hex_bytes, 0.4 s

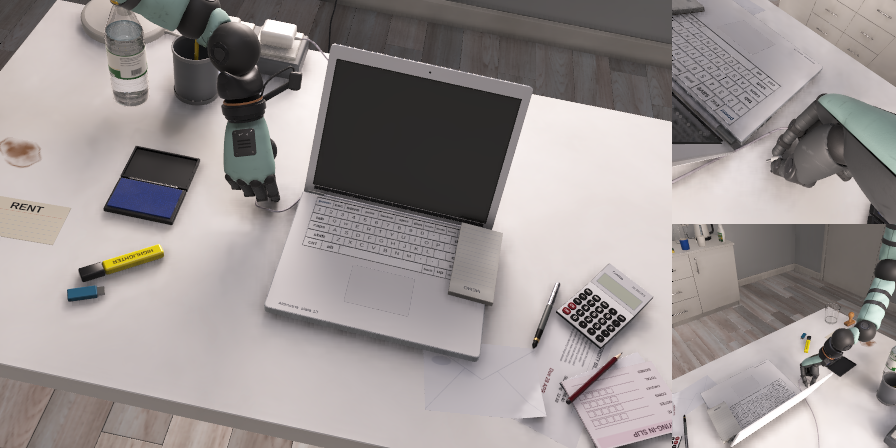R -7 879 848, 21 96 19, 7 17 -98, 0, tips 15 37 125, 21 55 126, 5 44 65, -12 42 58, -28 40 52. Base. Camera 1628, 8 74 67, 99 -11 0

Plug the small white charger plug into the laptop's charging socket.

81E82480593B78D767FFF800800800800800800800800800800800800800800800800800800
